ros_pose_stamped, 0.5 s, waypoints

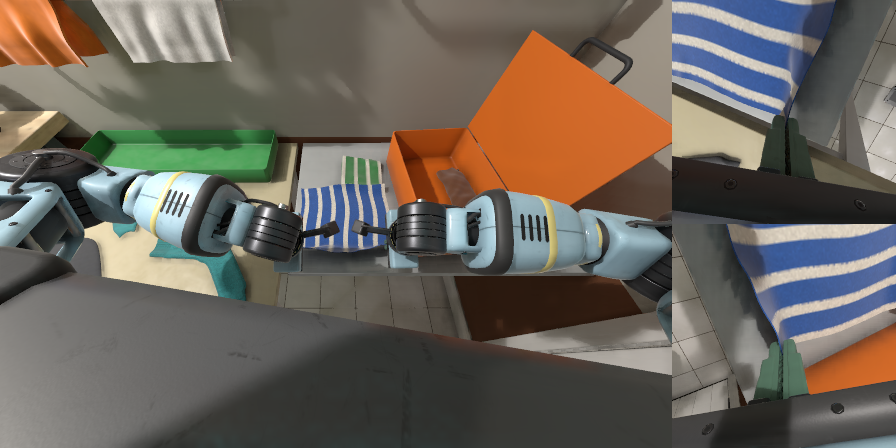R 444 -76 829, 37 5 -93, 91 18 37, 2. L 401 140 829, 36 6 -93, -92 -17 -37, 2. Base. Head 9 57. Camera 179 11 1306, 53 9 -84, 16 -99 0
right_pose: {position: {x: 0.4444, y: -0.0756, z: 0.8287}, orientation: {x: 0.627, y: 0.756, z: 0.137, w: 0.128}}
right_gripper: {position: 0.0020}
left_pose: {position: {x: 0.4011, y: 0.1397, z: 0.8290}, orientation: {x: -0.755, y: 0.629, z: -0.121, w: 0.141}}
left_gripper: {position: 0.0019}
base: {forward: 0.0000, left: 0.0000, turn_left: 0.000}
head: {pan: 0.162, tilt: 1.001}

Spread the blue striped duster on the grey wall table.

right_pose: {position: {x: 0.4189, y: -0.0808, z: 0.8059}, orientation: {x: 0.625, y: 0.753, z: 0.152, w: 0.141}}
right_gripper: {position: 0.0013}
left_pose: {position: {x: 0.3748, y: 0.1347, z: 0.8061}, orientation: {x: -0.751, y: 0.627, z: -0.132, w: 0.157}}
left_gripper: {position: 0.0000}
head: {pan: 0.161, tilt: 1.000}
